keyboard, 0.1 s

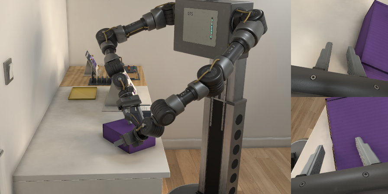R -36 658 1656, 38 77 -52, -78 -3 -62, 64. L -100 683 1463, -64 56 52, 63 0 78, 30. Base. Camera 745, 0 31 95, 100 -1 0

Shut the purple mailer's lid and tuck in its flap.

R> f1 L> d8 r11 s12
